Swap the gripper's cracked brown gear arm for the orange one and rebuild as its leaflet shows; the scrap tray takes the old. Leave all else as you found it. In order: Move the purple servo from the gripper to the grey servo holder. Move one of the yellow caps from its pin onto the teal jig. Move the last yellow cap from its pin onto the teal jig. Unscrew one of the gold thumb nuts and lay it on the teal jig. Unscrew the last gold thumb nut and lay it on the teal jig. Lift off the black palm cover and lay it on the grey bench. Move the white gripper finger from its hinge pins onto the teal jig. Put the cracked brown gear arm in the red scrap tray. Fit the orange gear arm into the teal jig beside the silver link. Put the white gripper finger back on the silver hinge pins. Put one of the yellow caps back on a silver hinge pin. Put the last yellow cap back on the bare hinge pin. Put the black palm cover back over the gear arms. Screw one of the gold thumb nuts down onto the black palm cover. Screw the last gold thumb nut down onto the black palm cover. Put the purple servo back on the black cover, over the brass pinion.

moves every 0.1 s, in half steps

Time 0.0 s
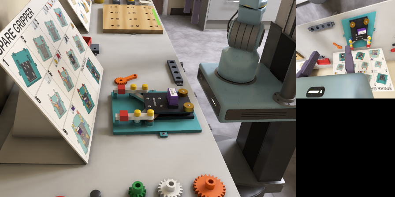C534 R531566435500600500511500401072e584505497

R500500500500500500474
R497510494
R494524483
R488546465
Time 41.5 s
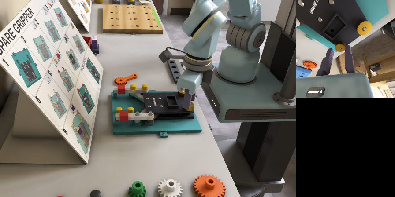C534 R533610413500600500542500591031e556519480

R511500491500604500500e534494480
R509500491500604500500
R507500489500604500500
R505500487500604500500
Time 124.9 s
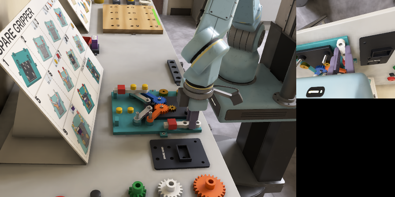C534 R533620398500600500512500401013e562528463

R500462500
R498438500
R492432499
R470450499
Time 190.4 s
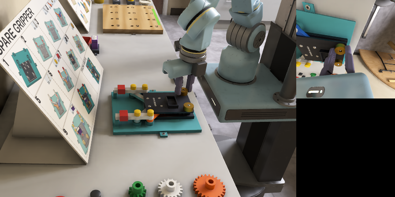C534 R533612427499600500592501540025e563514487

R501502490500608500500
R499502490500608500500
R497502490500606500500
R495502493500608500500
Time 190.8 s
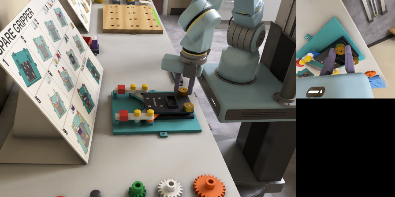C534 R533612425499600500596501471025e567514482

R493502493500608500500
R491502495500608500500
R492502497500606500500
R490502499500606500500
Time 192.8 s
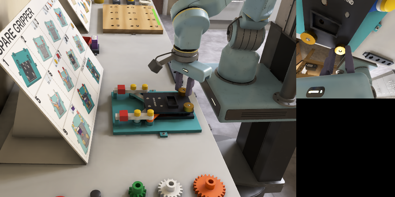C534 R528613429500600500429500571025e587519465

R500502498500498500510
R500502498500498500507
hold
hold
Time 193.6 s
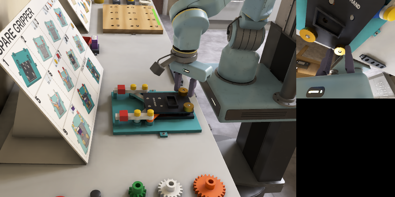C534 R527613428500600500417500556032e585518466

R493500489500402500500
R496500486500394500500
R500500486500394500500
R504500485500392500500
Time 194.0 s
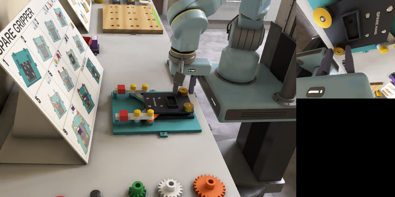C534 R526613426500600500401500483032e579517470

R506500485500392500500
R507500489500394500500
R511500491500394500500
R513500492500392500500
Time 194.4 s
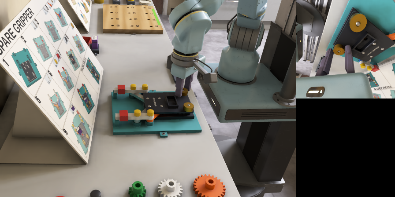C534 R528613423500600500444500417032e574516473

R513500494500394500500
R514500498500394500500
R514500502500392500500
R515500504500392500500
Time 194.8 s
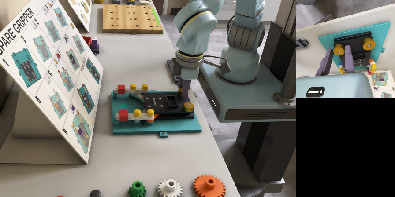C534 R530613422500600500511500401032e570515477

R513500507500394500500
R511500509500394500500
R509500511500394502500
R508500513500394502500
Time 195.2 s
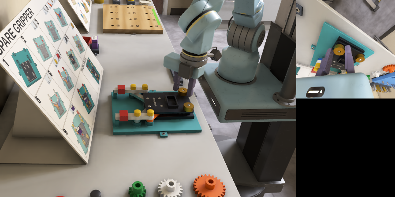C534 R533613424499600500585501447032e567514481

R504500514500394500500
R502500514500394500500
R500500514500392500500
R495500513500394500500e486498518
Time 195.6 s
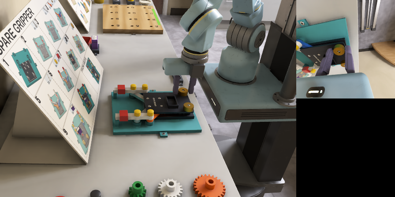C534 R534613427499600500597501525032e564514486

R491500513500394500500
R491500511500394500500
R489500509500392500500
R487500506500394498500
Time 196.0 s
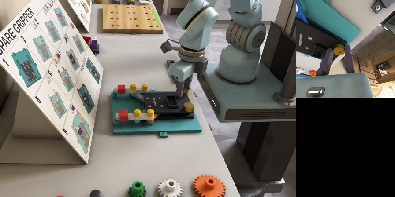C534 R532613430499600500558501581032e559514490

R486500504500396498500
R488500501500412500500
R490500499500434500485
R496500496500464500500
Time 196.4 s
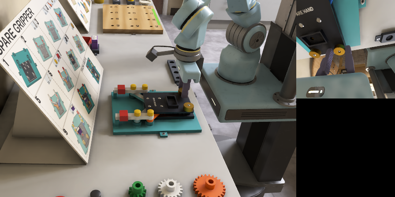C534 R529613430500600500491500600032e554516493

R499500494500488500500
hold
R502500500500504500500
R504500500500526500500
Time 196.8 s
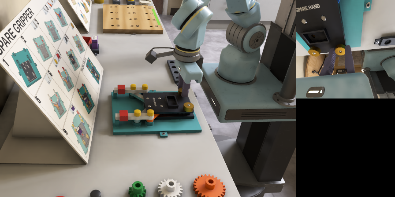C534 R529613429500600499481501598025e553516493

R506500499500554500500
R510500499500580500490
R512500497500598500500
R511502495500604500500
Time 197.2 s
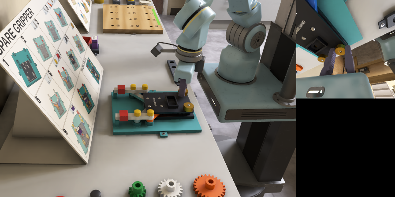C534 R531613429499600499536501593025e558515491

R509502493500606500500
R507502491500606500500
R507502489500608500500
R505502487500608500500
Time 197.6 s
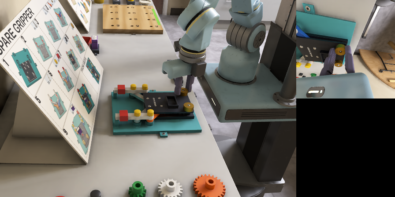C534 R532613428499600500592501540024e563514487

R503502488500608500500
R499502488500608500500
R497502488500608500500
R495502489500608500500
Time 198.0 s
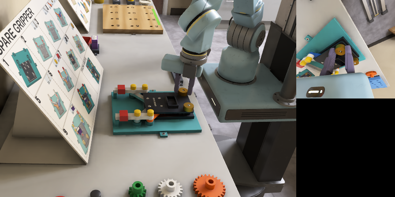C534 R533613425499600500592501461024e567514482

R493502491500606500500e519504476
R491502491500608500500e519504476
R489502493500606500500e516506478
R487502495500606500500e516506480
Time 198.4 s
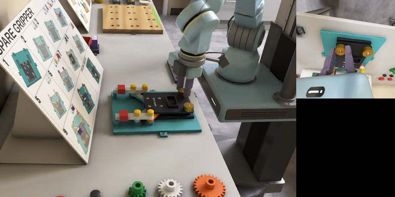C534 R531613424499600500536500407024e570515478

R488502499500608500500
R488500501500606500500
R488500503500608500500
R489500505500606500500
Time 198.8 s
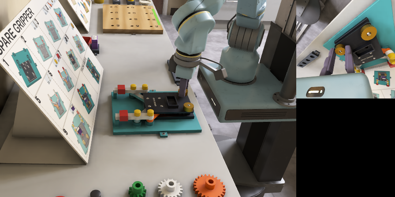C534 R529613424500600500458500409024e574516474

R489500507500606500500
R491500509500606500500
R493500511500606500500
R495500513500606500500
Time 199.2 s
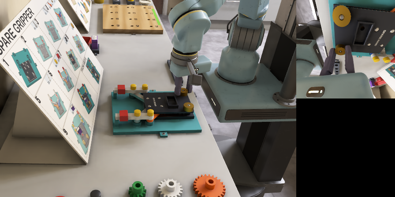C534 R527613425500600500405500468024e578517470

R497500512500606500500
R501500512500608500500
R503500512500604500500
R505500509500586500500
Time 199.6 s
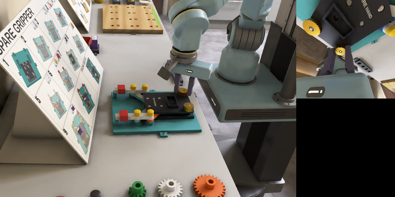C534 R527613428500600500411500545024e583518467

R505500506500566500500
R502500504500538500500
hold
hold
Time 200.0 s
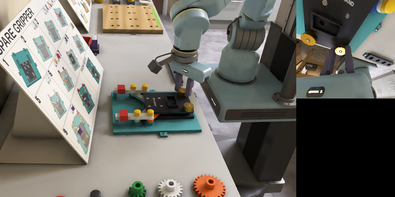C534 R527613428500600500429500571024e586518466

R500500500500500500510
R500500500500500500507
hold
hold
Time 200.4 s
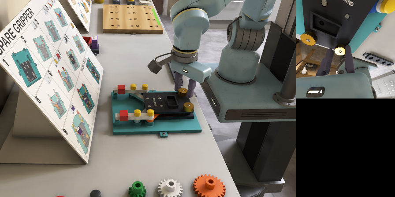C534 R527613429500600500429500571032e586518466

R500500500500494500500
R496500498500474500500
R492500499500450500500
R491500495500422500500
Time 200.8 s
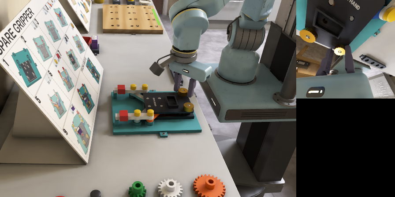C534 R527613428500600500421500561032e584518467

R495500489500402500500
R498500486500394500500
R500500486500394500500
R502500486500392500500
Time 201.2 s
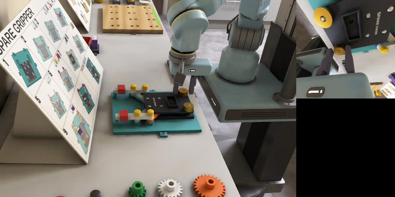C534 R526613426500600500402500483032e578517470

R505500487500394500500
R509500489500394500500
R511500491500392500500
R513500492500394500500
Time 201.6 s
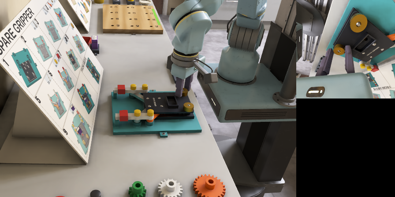C534 R528613423500600500445500417032e573516473

R513500494500394500500
R514500498500394500500
R514500502500394500500
R515500504500394500500
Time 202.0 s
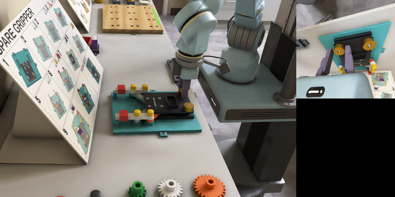C534 R531613423500600500521500402032e570515477

R513500505500394500500e493494513
R511500509500394500500e494494515
R511500511500392502500
R506500513500394500500
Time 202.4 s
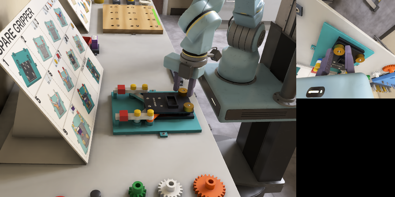C534 R533613424499600500585500447032e568514481

R504500514500394500500
R502500514500394500500
R500500514500392500500
R496500515500392500500
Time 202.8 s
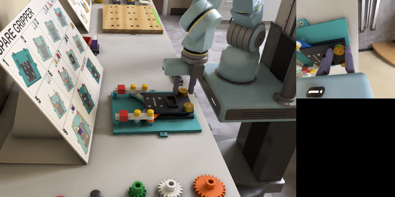C534 R534613427499600500597501525032e564514486

R493500513500394500500
R491500511500392500500
R487500510500394500500
R487500506500394500500
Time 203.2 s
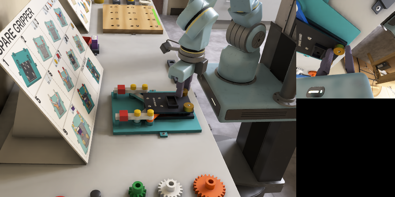C534 R532613430499600500549500587032e559514490

R486500504500398498500
R488500501500414498500
R490500499498432500485
R496500496500462500500
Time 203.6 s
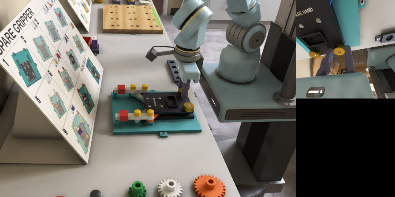C534 R529613430500600499486501599029e554516493

R500500496
hold
R502502500500506500500
R504500500500526500500
